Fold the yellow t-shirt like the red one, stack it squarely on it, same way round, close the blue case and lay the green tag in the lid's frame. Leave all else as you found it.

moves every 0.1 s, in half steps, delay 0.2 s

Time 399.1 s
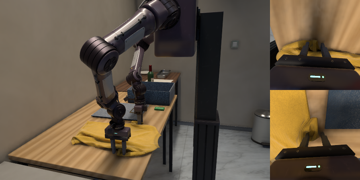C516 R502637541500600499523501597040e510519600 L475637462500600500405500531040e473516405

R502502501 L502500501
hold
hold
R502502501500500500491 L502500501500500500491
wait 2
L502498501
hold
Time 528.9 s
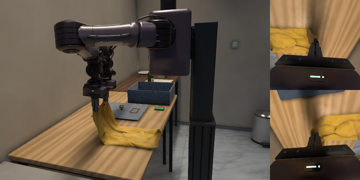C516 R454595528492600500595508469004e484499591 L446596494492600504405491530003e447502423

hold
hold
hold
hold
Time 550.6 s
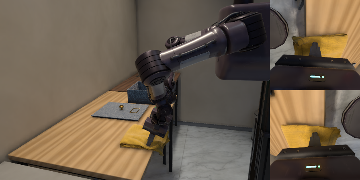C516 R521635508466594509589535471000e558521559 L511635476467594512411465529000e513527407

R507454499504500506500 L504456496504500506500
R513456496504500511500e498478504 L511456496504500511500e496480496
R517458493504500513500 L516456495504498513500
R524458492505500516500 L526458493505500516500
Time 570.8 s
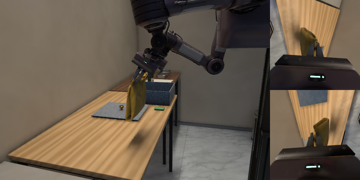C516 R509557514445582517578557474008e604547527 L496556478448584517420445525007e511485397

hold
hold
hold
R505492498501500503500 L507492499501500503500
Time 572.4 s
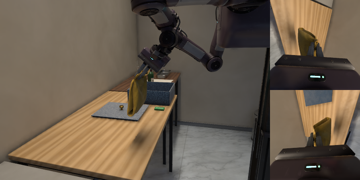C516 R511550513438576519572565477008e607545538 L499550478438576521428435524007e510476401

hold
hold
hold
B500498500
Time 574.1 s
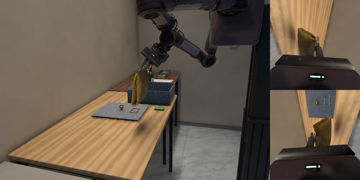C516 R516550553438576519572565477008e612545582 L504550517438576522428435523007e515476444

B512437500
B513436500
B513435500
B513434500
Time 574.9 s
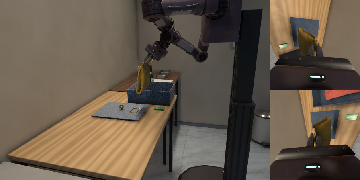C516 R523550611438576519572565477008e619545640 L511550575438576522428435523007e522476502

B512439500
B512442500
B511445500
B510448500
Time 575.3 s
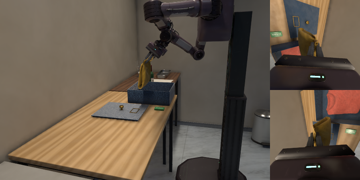C516 R526550639438576519572565477008e622545667 L515550603438576522428434523007e525476529

B510451500
B509456500
B508461500
B507465500
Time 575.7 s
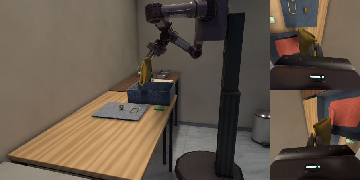C516 R529550662438576519572565477008e625545689 L517550626438576521428435523007e528476551

B506470500
B505476500
B504482500
B503487500
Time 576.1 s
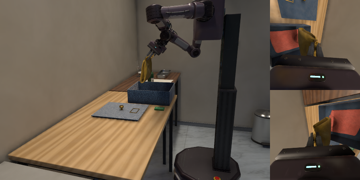C516 R531550677438576519572565477008e626545703 L519550641438576521428435523007e529476565

B501492500
hold
hold
hold
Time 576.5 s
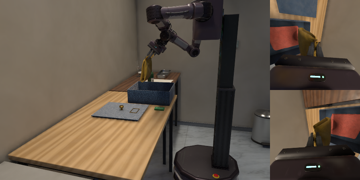C516 R531550682438576519572565477008e627545707 L520550646438576521428435523007e530476568

hold
hold
hold
hold
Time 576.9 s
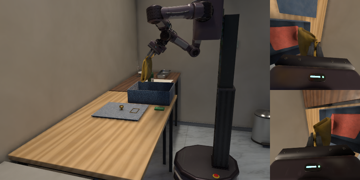C516 R531550681438576519572565477008e627545707 L520550645438576522428434523007e530476568

hold
hold
R503500499 L503500499
R505510498 L507510499
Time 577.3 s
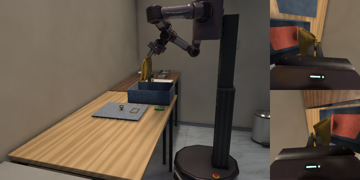C516 R531550681438576519572565477008e627545707 L520550646438576522428435523007e530476568

R509520500499500497500e500490531 L509520500499500497500e499496506
R511528501498500495500e506488537 L511528501498500495500e497486510
R513534500498500495500e502486541 L513532500498500495500e497484514
R513536500498500495500e496482543 L514536498498500495500e499490515
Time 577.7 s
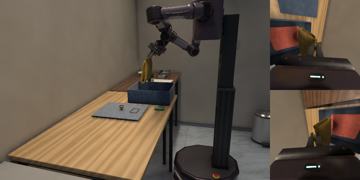C516 R532553681439577519573564476008e627543713 L520553645439576521427435523007e530475570

R513536497498500495500e494478544 L514536498498500495500e499502511
R514540498498500495500e490476546 L514540498498500495500e499516506
R514542498496500494500e488474546 L514542498498500495500e500522504
R514540498496500494500e488472541 L516540499496500494500
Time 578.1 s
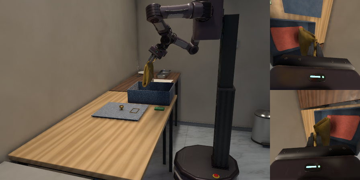C516 R534562681442579518575561476008e626538723 L523562645442579520425439524007e529476573

R514540498498500495500e487472538 L517540497497500492500e502530496
R513538500498498495500e490476533 L514536498e503530490
R513534497498498495500e492480525 L513532497500500496500
R513530497498500495500e491482518 L513528497498500495500
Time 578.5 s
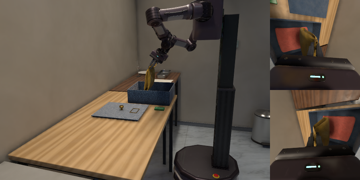C516 R537571681445582517578558475008e624532732 L526571645446582518422443525007e530482573

R510524498e494486512 L510524498
R506514501499500497500e496492507 L507514499499500497500
Re498500499
hold
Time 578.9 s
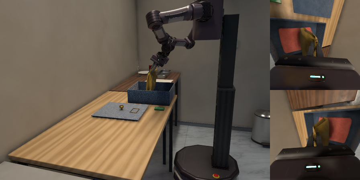C516 R539577681447583516579555474008e623529736 L527578645448584518421445526007e530484574

hold
hold
hold
L501498498
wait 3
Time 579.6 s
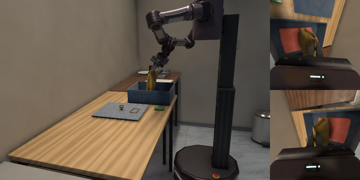C516 R539578681448584516580555474008e623529736 L527578645448584518420445526007e530484573

hold
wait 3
Re487494503
Re471484508
R501498498e458474512
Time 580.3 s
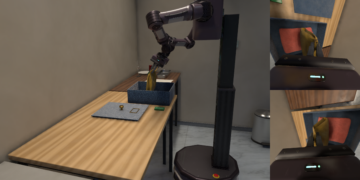C516 R539578681448584516580555474008e622528736 L527578645448584518420445526007e530484573

Re455470513
Re453464514
Re453460514
Re452456511
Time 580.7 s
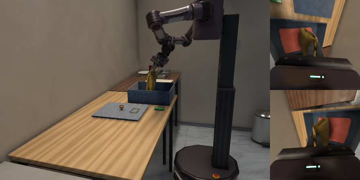C516 R539577681448584516580555474008e613521739 L527578645448584518420445526007e530484573

Re452452511
Re451448509
Re450446506
Re452444502
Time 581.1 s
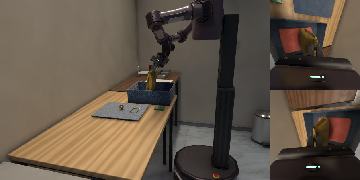C516 R539578681448584516580555474008e603510742 L527578645448584518420445526007e530484574

Re453440499
Re454438494
Re455438491
R503498499e471456492
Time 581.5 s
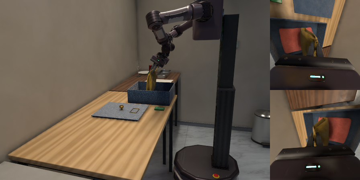C516 R539578681448584516580555474008e593498741 L527577645448584518420445526007e530484573

Re488482496
hold
hold
R503498499
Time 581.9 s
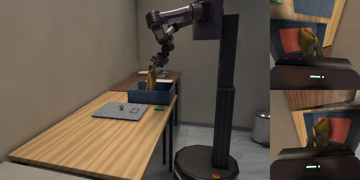C516 R539578681448584516580555474008e589492740 L527578645448584518420445526007e530484573

hold
R505498498499500497500 L505498498499500497500
R513500496498500495500 L513500496498500495500
R522500493497500492500 L522500493497500492500
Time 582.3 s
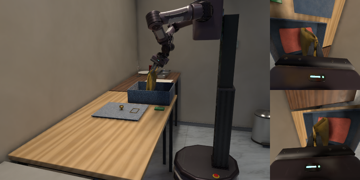C516 R539578681448584516580554474008e589492740 L528578645449584517420446526007e530484573

R527502491498500490500 L527502491496500491500
R527502491498500490500 L527502491496500489500
R530502490496500489500 L529502492496500489500
R530502489496500487500 L530502490496500489500
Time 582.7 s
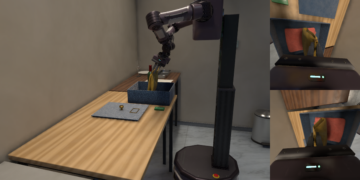C516 R544578680454588514583548473008e589493740 L532578643455588516417452527007e530485573

R530502489496502487500 L532502489496500487500
R530502490496500487500e496494498 L532502489494500486500
R530502490496500487500e494488499 L531504491494500486500
R530502490496500487500e494488499 L531504491496500487500
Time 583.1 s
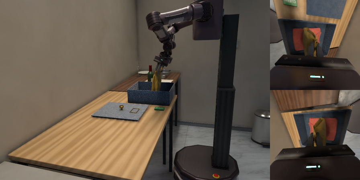C516 R550579677463592511588539472008e589493739 L539579641463592513413461529007e530486573

R530504489496500487500e493490496 L530502490496500487500
R528502489496500487500e493486496 L527502491496500487500
R527502491496500487500e494486499 L527502491496500487500
R526502493496500487500e495486497 L524502492497500487500
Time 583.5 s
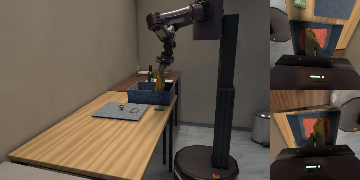C516 R556580675472596508591529471008e587491739 L545580640472596509409471530007e530486573

R524502492497500487500e492486498 L523500494497500487500
R522500493496500489500e495486497 L522500493496500489500
R519502494496500489500e496488500 L520502492496500489500
R516500495496500489500e495488497 L519502494496500489500
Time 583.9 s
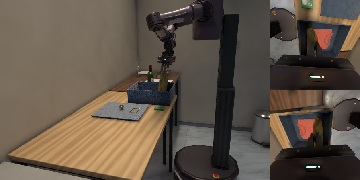C516 R561580674480598506593520470007e586488738 L549580638481598507407480530007e530487572

R516500495497500492500e495486497 L516500495497500492500
R513500496498500495500e496490498 L511500496498500495500
Re498496499 L508500497
hold
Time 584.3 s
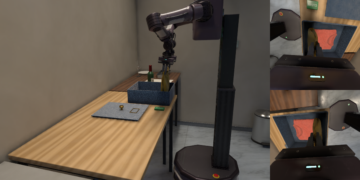C516 R564581673486599504594514470007e584485738 L552581637487599505406486531007e531487572

hold
hold
hold
hold
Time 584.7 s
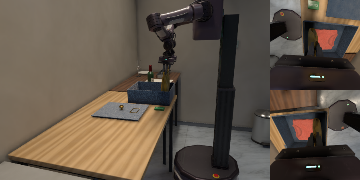C516 R564581673486599504594514470007e584485738 L553581637487599505406486531007e531487572

hold
hold
hold
hold
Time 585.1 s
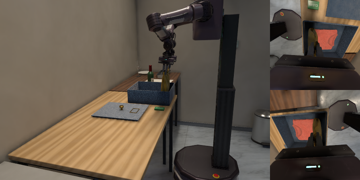C516 R564581673486599504594514470007e584485738 L552581637487599505406486531007e531487572

R508500497 L505500498e499492506
R511500496 L508500497e499488511
R513500496 L510498498e499488511
R516500495 L510498498e499486511
R516500495 L511502496
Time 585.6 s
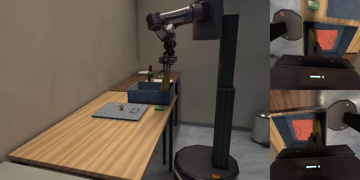C516 R565581673486599504594514469007e584486737 L553581637487599505406486531007e530485573

R514502494 L509502496
R512502495 L509502496
R508502497 L506504496
R505504498 L505506498
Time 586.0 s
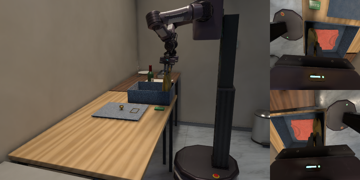C516 R568582672486599504594514470007e584487737 L555581636487599505406486531007e530484574

R505506498 L504506500
R503508499 L504508500
R503510499 L503510499
R503512499 L503510499
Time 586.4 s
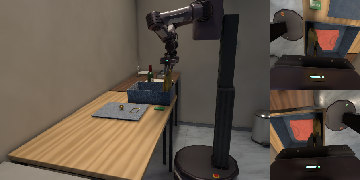C516 R569583671486599504594514470007e584488737 L555583636487599505406486531007e530486574

R504512497498500499500 L503510499
R504510497 L503510499
R503508499 L503510499
R502504501
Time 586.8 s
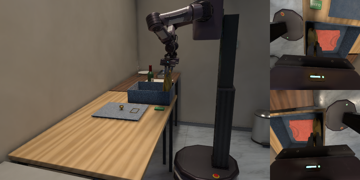C516 R569586671487599503594514469007e585489737 L556586636487599505406486531007e530487574

hold
hold
hold
hold
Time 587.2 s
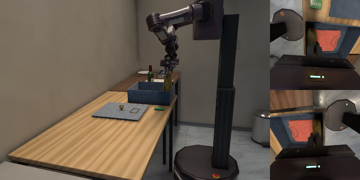C516 R569587671487599503594514469007e585490737 L556587636487599505406486531007e530488574

hold
R501504498 L500502500
R498506499 L500506500
R497508501 L500508500
R496508503 L497508501
R495508502 L496508500500498500500
R492508503502500501500 L495508502
